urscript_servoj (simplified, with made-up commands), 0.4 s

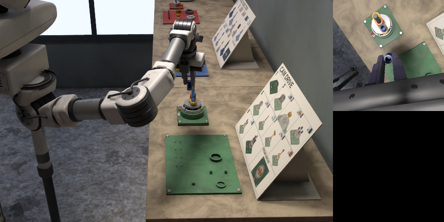R joints 16 103 -72 99 -74 87 2, 636 351 1087, 2 31 -95, 100 -7 0, 17. Torso joints 625. Base. Camera 924 -1001 1734, -23 84 -49, 97 26 -1
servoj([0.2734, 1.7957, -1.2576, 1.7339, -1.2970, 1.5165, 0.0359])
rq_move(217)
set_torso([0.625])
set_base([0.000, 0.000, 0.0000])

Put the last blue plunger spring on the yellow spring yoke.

servoj([-0.0029, 1.8218, -1.2837, 1.4381, -1.2717, 1.5668, -0.2277])
rq_move(230)
set_base([0.000, 0.000, -0.0001])
